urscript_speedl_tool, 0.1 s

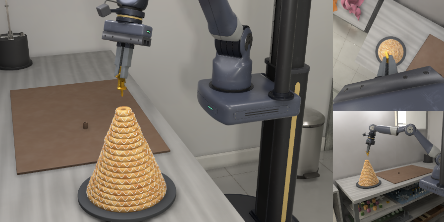R -110 390 1149, -16 94 -30, -89 -1 45, 5. Base. Camera 725, 0 39 92, 100 0 0

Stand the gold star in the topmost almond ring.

speedl(in_tool([-0.001, -0.016, 0.044, 0.00, 0.00, 0.00]), a=5)
rq_move(255)
set_base([0.000, 0.000, 0.00])
